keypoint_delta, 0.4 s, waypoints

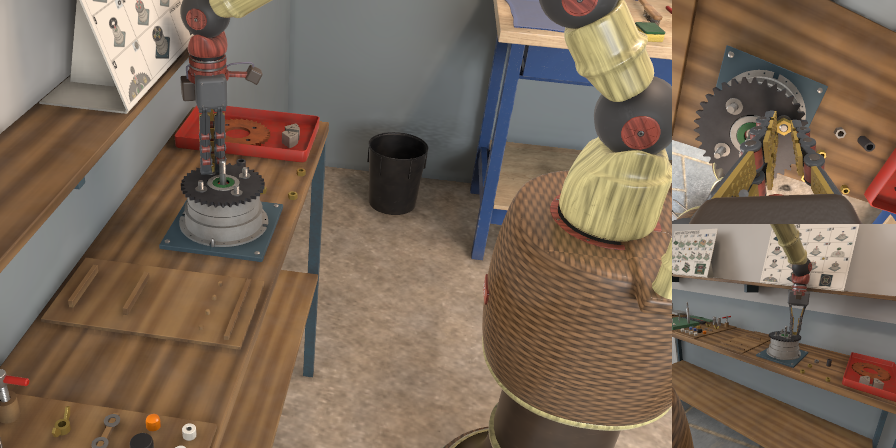R -192 675 1247, 0 100 1, -27 -1 96, 16. Base. Camera 800, 3 54 84, 100 -6 0

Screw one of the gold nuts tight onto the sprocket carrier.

R499500500471500510528500488 B500500500
